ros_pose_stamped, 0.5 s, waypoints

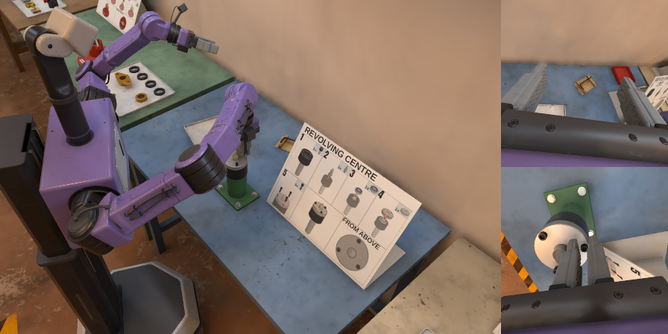R 488 45 978, 0 0 -100, 92 39 0, 14. L 472 400 1153, 90 -18 -39, -3 -93 35, 94. Base. Camera 282 -899 1883, 17 68 -71, 97 -25 -1
right_pose: {position: {x: 0.4883, y: 0.0445, z: 0.9778}, orientation: {x: -0.551, y: -0.835, z: 0.001, w: 0.000}}
right_gripper: {position: 0.0136}
left_pose: {position: {x: 0.4716, y: 0.4004, z: 1.1527}, orientation: {x: 0.831, y: 0.081, z: 0.526, w: 0.161}}
left_gripper: {position: 0.0940}
base: {forward: 0.0000, left: 0.0000, turn_left: 0.000}

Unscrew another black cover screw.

right_pose: {position: {x: 0.4911, y: 0.0465, z: 0.9776}, orientation: {x: -0.946, y: -0.324, z: 0.001, w: 0.001}}
left_pose: {position: {x: 0.4718, y: 0.4004, z: 1.1525}, orientation: {x: 0.831, y: 0.081, z: 0.526, w: 0.161}}
